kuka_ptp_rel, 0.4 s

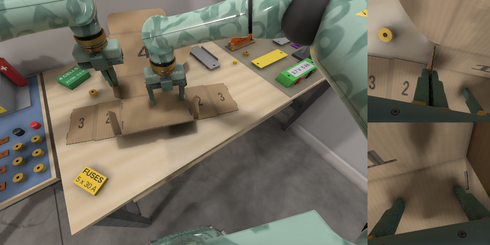R joints 116 11 -114 77 130 -84 86, 576 -43 15, -1 0 -100, 1 -100 0, 86. L joints 116 19 -105 69 133 -98 79, 630 117 74, 2 -1 -100, 1 -100 1, 3. Torso joints 188. Base. Camera 203 -16 409, 55 -12 -82, -22 -98 0

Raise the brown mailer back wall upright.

R: PTP_REL {A1 -0.03, A2 0.00, A3 0.01, A4 -0.07, A5 0.02, A6 -0.01, A7 -0.06}
L: PTP_REL {A1 1.06, A2 3.93, A3 -0.93, A4 11.16, A5 -2.19, A6 2.89, A7 5.59}
L: GRIP(4.5)
